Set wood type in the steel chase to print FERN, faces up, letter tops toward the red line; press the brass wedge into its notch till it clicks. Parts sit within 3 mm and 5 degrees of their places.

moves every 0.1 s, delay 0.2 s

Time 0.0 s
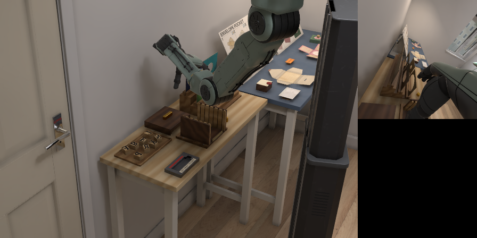C531 R512744747502599516580489559115t519487648i527625649m505626650r484626645e536704645

hold
Rm500498500
Ri497500500m500477498r500488501
Ri495500500m501448482r500451492
Ri493500499m502436455r502430465
Rm502454450r503441438
Rm502480465r504473445
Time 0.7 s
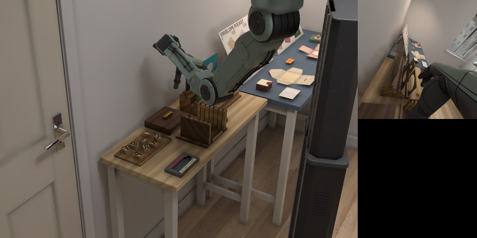C531 R512744747502599516580489559092t519487648i522623649m506572630r483576635e536704645

hold
Rm500498492r500500491
Ri500501500m500500494
R497502496501497501500t500503501i500497500
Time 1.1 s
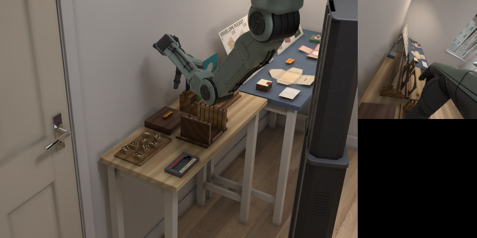C531 R512744747502599516580489559080t520487647i520621650m508552594r487549581e536704645

R492504491501494502500t500507501i500494500
R485508482502488503500t500510501i500491500
R477513474504481505500t500511500i500490500
R472517468504477506500t500510500i500490500
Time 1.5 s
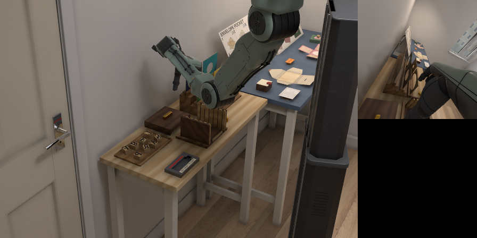C531 R508746743498598517573490567070t520494649i520614650m508553590r487549580e538708639

R470518467503476507500t500510500i500489500
R470518467502475508500t500511500i500489500
R470519467502475508500t500511500i500489500
R470519468502476508500t500511500i500490500
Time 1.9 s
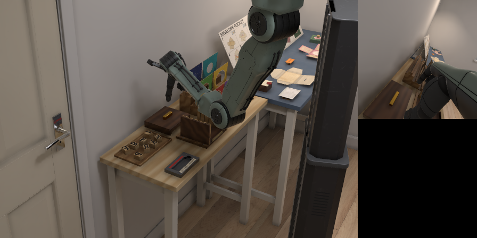C531 R494754728481597518545492589050t520507649i520600650m508553590r487549580e547718622

R469519468501476509500t500510500i500490500
R469519468499475509500t500510500i500495500
R470520469499475509500t500509500i500495500
R470520470498476509500t500501500i500496500m500500499r500500499
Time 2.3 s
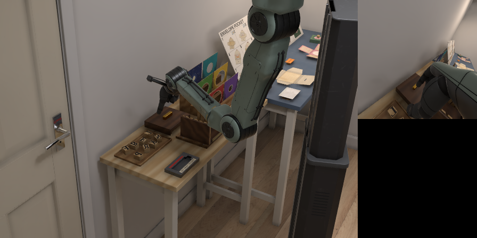C531 R480762713465593508510495599031t520520649i520589650m508553590r487549580e555722611

R469521470497476508500t500504499i500491499m500500496r500500496
R469521470497476508500t500501500i500499500m500500501r500499500
R470522470496476508500t500501500i499500500m500500501r500500501
R472521474496478507500t499501500i499503500m500500502
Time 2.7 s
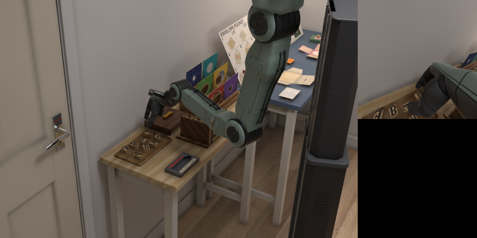C531 R466771698455589490474497596023t520525648i520582650m508552587r487548577e557722609

R475519478496482506500t500502500
R481516483496486504500
R487514488497490503500t500501500
R491510493498494502500
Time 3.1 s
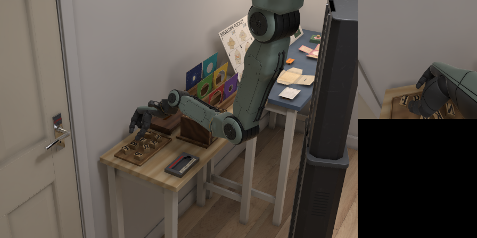C531 R456779687454584473448500586023t520527649i520585650m508552589r487549579e554721612

R496507496499497501500
R498504498
hold
R500500500500499500500
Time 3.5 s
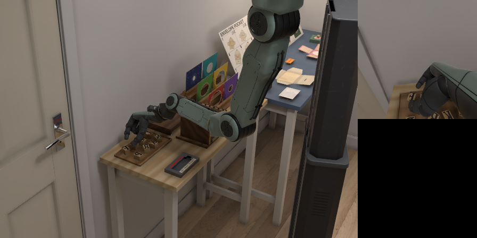C531 R453783685454583469443500582023t520527649i520585650m508552589r487549579e553721614

hold
hold
R499501500
R494503498
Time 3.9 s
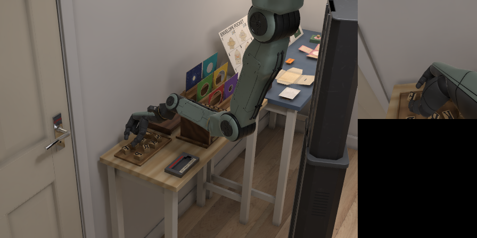C531 R453783685455583468442500582023t520527649i520585650m508552589r487549579e552721615

R490506497
R491512498
R494516499
R497514499
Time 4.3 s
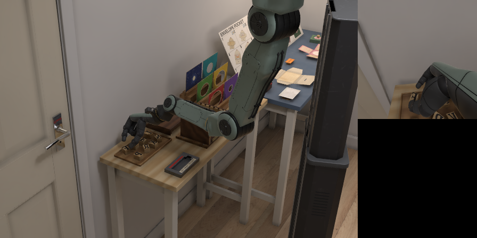C531 R450786684455583468442500582023t520527649i520585650m508552589r487549579e550720616

R499511500500499500500
R500508500
R500504500
hold
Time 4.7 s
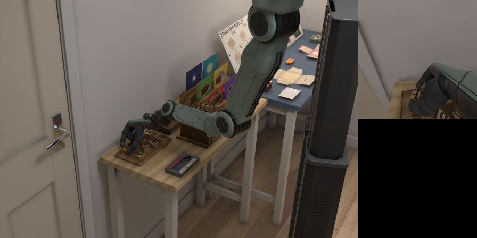C531 R449791684455583467442500581023t520527649i520585650m508552589r487549579e549719618

hold
Rt500501500i500499500
R500501500t500505500i501496500
Rt500508500i501492500
Rt500510500i501490500
Rt500501500i500499500
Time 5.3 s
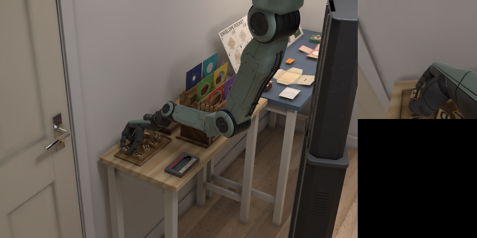C531 R449792684455583467442500581019t520529649i520583650m508552589r487549579e548719618

R500500499t500503499i500497499m500500498r500500498
R500499499t500504498m500500496r500500496
R500496500t500507499i500493499
R500492500i501494499m500500496r500500496
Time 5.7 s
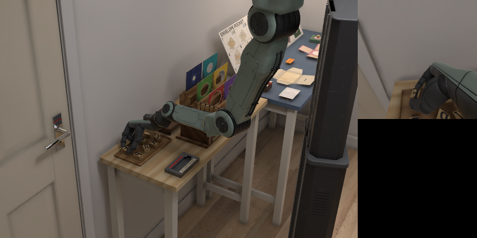C531 R449792684455583467442500581015t520532649i520580650m508552588r487549578e549719618

R500488500m500500496r500500497
R500486500i501494499m500500496r500500497
R500486500m500500496r500501497
R500489500t501507498m500500497r500501497
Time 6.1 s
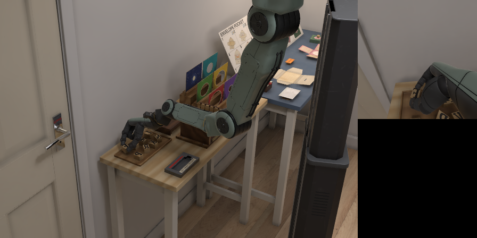C531 R449788684455583468442500581014t519533649i521580650m508553583r487549573e550720617

R500494500i501493498m500501497
R500498500r500501498
Rm500501498
Rr500501499
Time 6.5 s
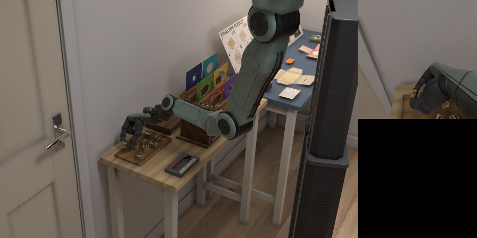C531 R449784684455583467442500581014t519533648i521580650m508553579r487550570e550720616

R501499500r500501499
R507496498500499500500t501508499m500500499
R516494496499497500500i500492499
R530493492499495499500r500500499
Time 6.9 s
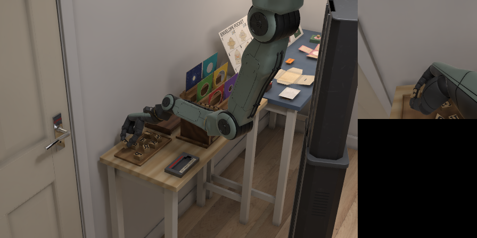C531 R450783684455583467441500581015t519533648i521580650m508554577r487551569e551720615

R542492489499493499500
R547494488498491499500
R549495488498490499500
R549496488498491498500
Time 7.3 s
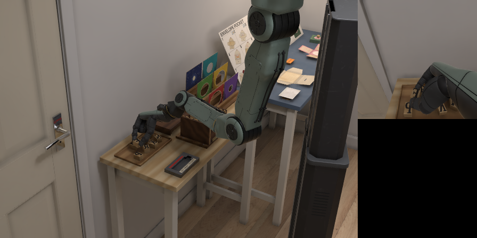C531 R467780679460583462434502575014t519533649i520580651m508554576r487551568e559723609

R549498487498491498500
R550499487498490498500
R549500487498490498500
R544501489498491498500
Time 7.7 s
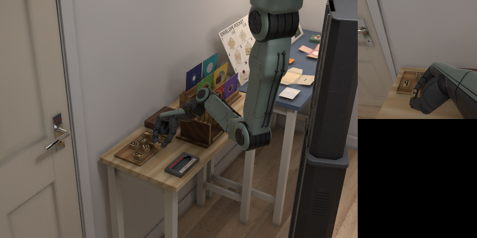C531 R490778674467583456424504565014t519533649i520580651m508554576r487551568e566724603

R539503490498492498500
R529504493498494498500
R520506495499495498500
R512506497
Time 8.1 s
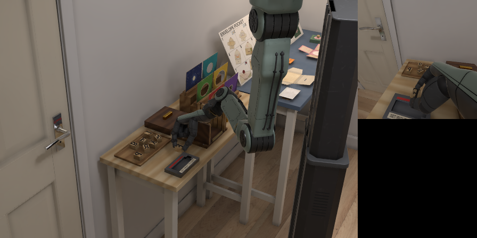C531 R507779670473583451418507557014t519533649i520580651m508554576r487551568e568724600

R506505498
hold
R501501500
hold
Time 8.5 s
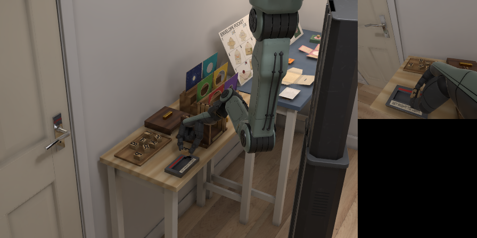C531 R511781669476583450416508554014t519533649i520580651m508554576r487551568e568724600

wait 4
R500506501499498501500
R499512503
R499512503500499501500
R500511501
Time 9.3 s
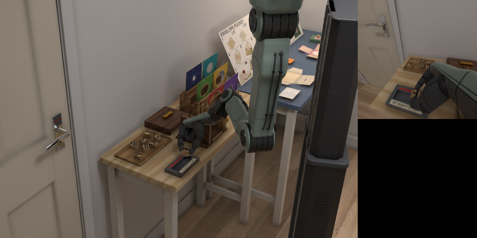C531 R511783669476583449415508553014t519533649i520580651m508554576r487551568e568724602

R501509499
R500506499
R500505500
R500505501
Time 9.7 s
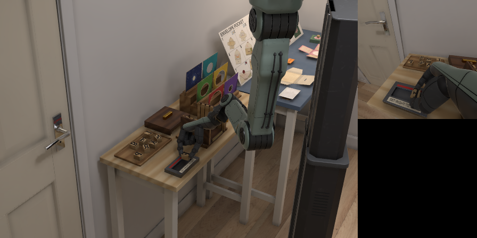C531 R511788669476582449415507552014t519533649i520580651m508554576r487551568e568724603

R499503501
R498502501
R499501501501500501500
R499500501502500502500
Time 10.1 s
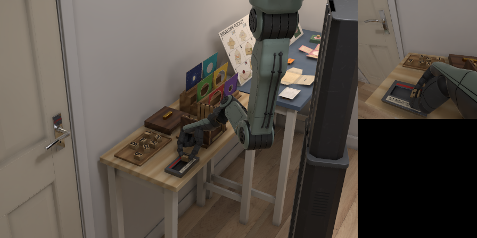C531 R510789670476583449415507552014t520533649i520580651m508554576r487551568e567724604

R500501500502500503500
R501502500503500504500
R502502500503500504500
R502502500502500503500
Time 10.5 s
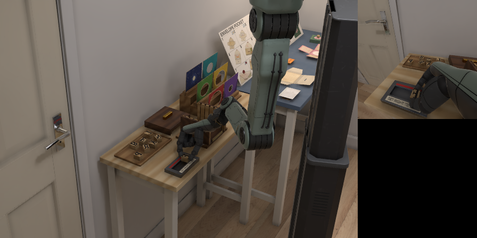C531 R510790670473583451415503552015t520533649i520579651m508554576r487551568e568724603

hold
hold
R500501499
Rt498508498i501493498m500500499
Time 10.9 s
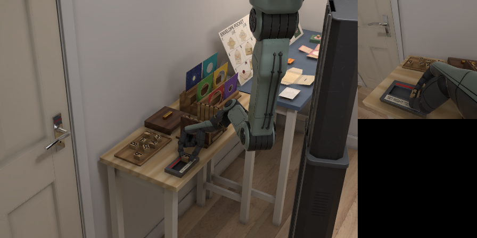C531 R511790670470583453415499552015t521533649i520579651m508554576r487551568e568724603

hold
hold
Rt499506499i501494499
Rt500502500i501498500
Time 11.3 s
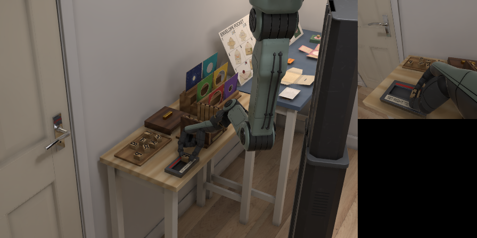C531 R511790670470583453415499552014t520533649i520579650m508554576r487551568e568724602

Rt500499500i500501500
hold
Rt500499500
Rt500498500i500501500
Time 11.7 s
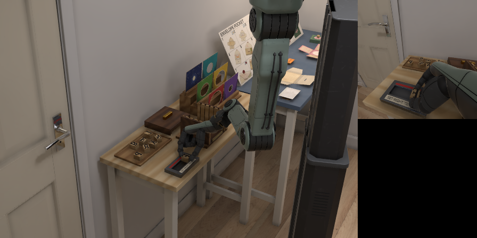C531 R511790670470583453415499552016t521532649i520581651m508554575r487551568e568724602

Rt499496500i499503500
Rt499493500i499505500m500499504r500499503
Rt498493500i499503500m500499507r500499506
Rm500500507r500499506
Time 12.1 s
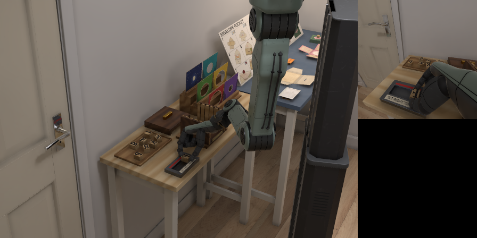C531 R511790670470583453415499552019t521531649i520583651m508554576r487551568e568724602

R500500500i500500499m500500507r500499507
R500495500t497498500m500500506r500499506
R500489500m500500506r500499505
R500483500t499502500m500500503
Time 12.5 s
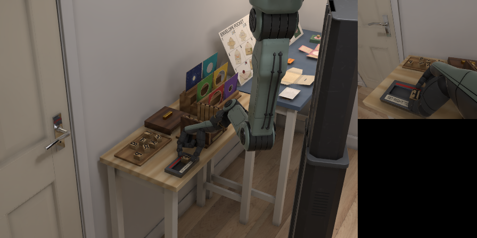C531 R511790670470583453415499552024t520525649i520585650m508553585r487549576e568724602

R500480500t501502500m499500502
R500479500t501502500
R500481500
R500488500
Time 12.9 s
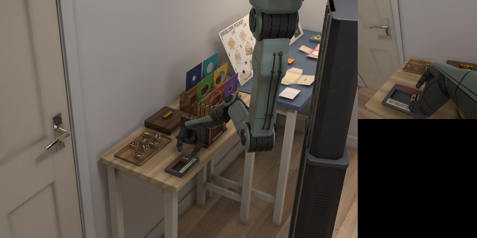C531 R511782670470583453415499552023t519526649i520585650m508552589r487549580e568724600

hold
hold
hold
B500500501
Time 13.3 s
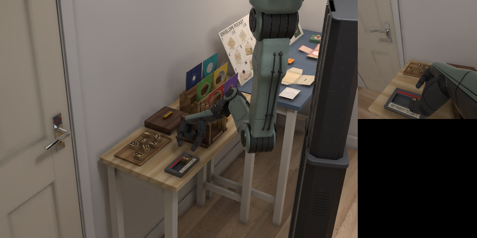C531 R511778670470583453415499552023t519527649i520585650m508552589r487549580e568724600

B500500505
B500500511
B500500518
B500500523
R499500499 B500500528
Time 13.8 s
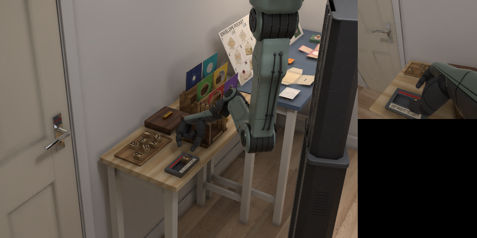C531 R509778668471583452414499550023t519527649i520585650m508552589r487549580e568724599

B500500534
B500500539
B500500543
B500500547
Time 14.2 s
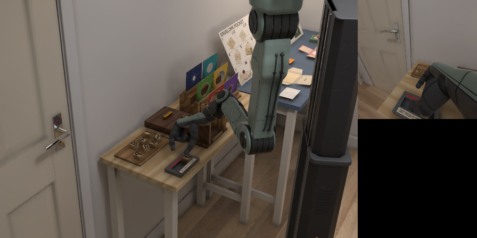C531 R502778660476583450409499542023t519527649i520585650m508552589r487549580e567724597

B500500551
R500500499 B500500555
B500500558
B500500561
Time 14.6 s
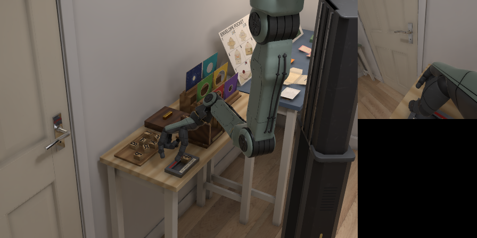C531 R492778646484583447404499528023t519527649i520585650m508552589r487549580e567724593

B500500564
B500500566
B500500567
B500500567
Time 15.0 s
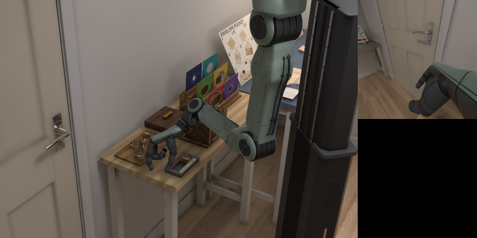C531 R483778626494583445400499508023t519527649i520585650m508552589r487549580e566724589

B500500568
B500500568
B500500567
B500500566
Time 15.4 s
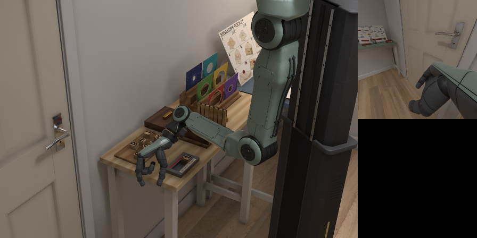C531 R478778603506583445401499487023t519527649i520585650m508552589r487549580e567724584

B500500565
B500500563
B500500560
B500500557
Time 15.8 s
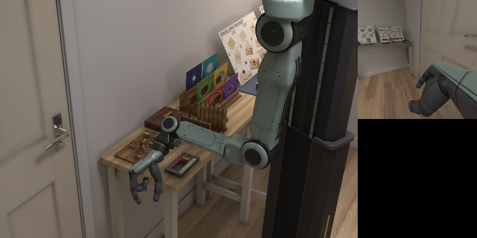C531 R478778580517583447405499467023t519527649i520585650m508552589r487549580e569724580

B500500554
B500500550
B500500545
B500500541
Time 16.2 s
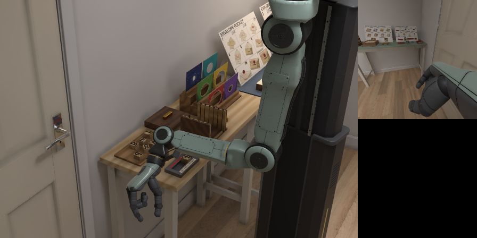C531 R481778561526583451413499451023t519527649i520585650m508552589r487549580e571724576

B500500537
B500500532
B500500526
R500500501 B500500520
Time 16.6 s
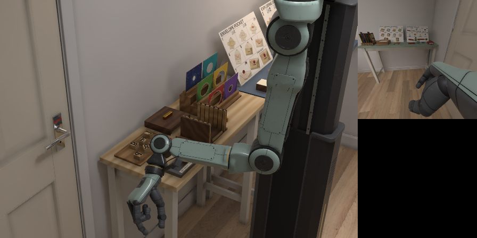C531 R486778548532583454419499441023t519527649i520585650m508552589r487549580e572724574

B500500515
R499500501 B500500509
hold
B496500500
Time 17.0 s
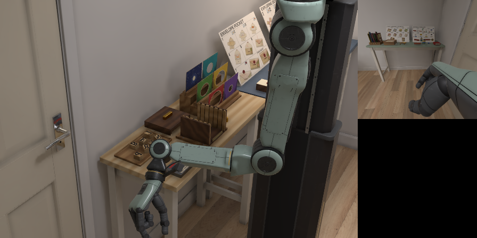C531 R488778542534583456423499436023t519527649i520585650m508552589r487549580e573724574

B490500500
R501499501 B482500500
B475500499
B469500499
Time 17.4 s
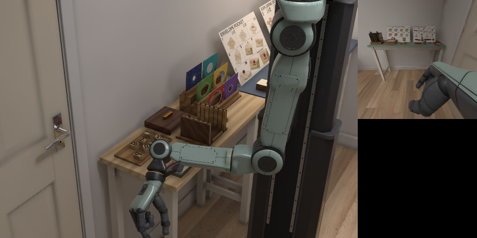C531 R489778544535583457423499436023t519527649i520585650m508552589r487549580e575724577

B463500500
B457500500
B452500500
B448500500
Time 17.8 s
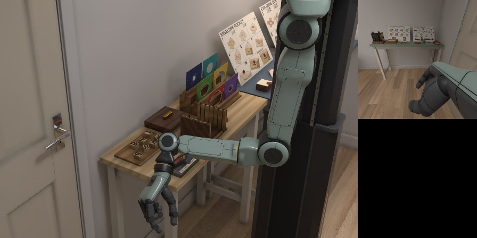C531 R497778558535583457423499436023t519527649i520585650m508552589r487549580e583724592

B444500500
B441500499
B439500499
B438500500
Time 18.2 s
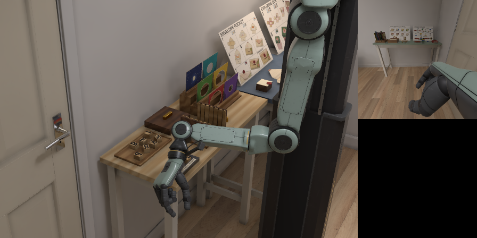C531 R508778579535583456423499436023t519527649i520585650m508552589r487549580e595724613

B438500500
B438500500
B439500499
B442500499
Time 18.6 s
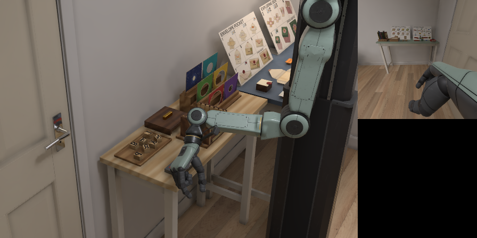C531 R522778603534583456423499436023t519527649i520585650m508552589r487549580e608724638

B446500500
B450500500
B454500500
B460500500
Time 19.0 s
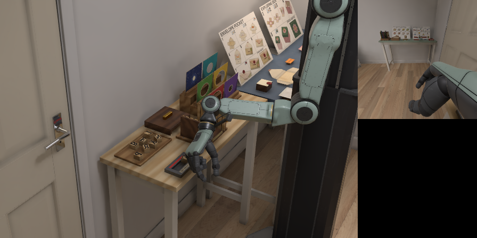C531 R534778626534583456423498436023t519527649i520585650m508552589r487549580e620724659

B465500500
B472500500
B479500500
B485500500
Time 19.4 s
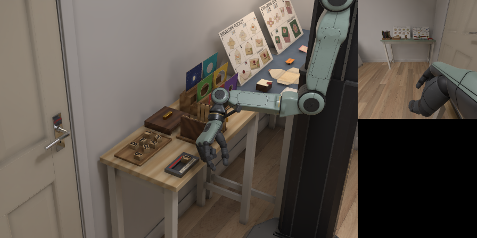C531 R543778641534583456423498437023t519527649i520585650m508552589r487549580e628724673

B492500500
B498500495
B501500484
B501500470
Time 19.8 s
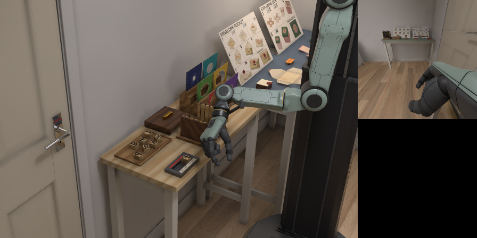C531 R545778646534583456423498437023t519527649i520585650m508552589r487549580e630724677

B500500459
B500500451
R500499502 B500500447
B500500449
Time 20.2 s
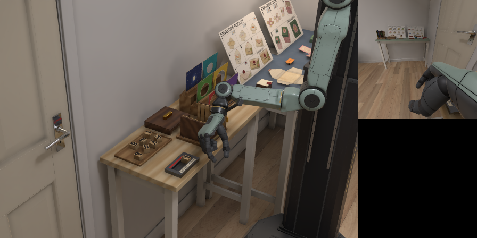C531 R541778655530583453417499445023t519527649i520585650m508552589r487549580e628724679

B500500456
B500500466
R500500499 B500500480
hold
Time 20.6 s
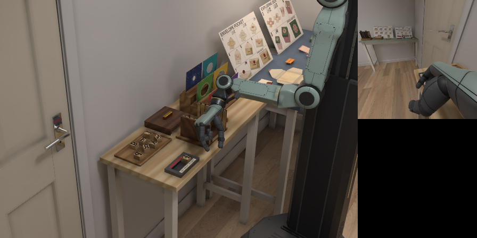C531 R536778672523583449409499458023t519527649i520585650m508552589r487549580e626724681

hold
R494495501502499501500 B500500500
R487488504505497502500
R476482508509494504500
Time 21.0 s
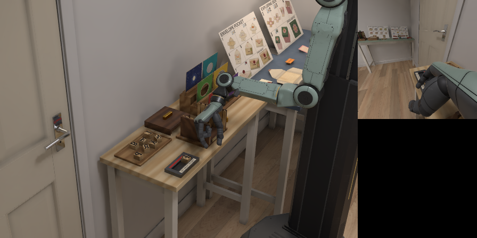C531 R536778674521583449409499459023t519527649i520585650m508552589r487549580e625724682

R466479512513491506500
R461477513515489508500
R460477513515489509500
R460477513515490509500
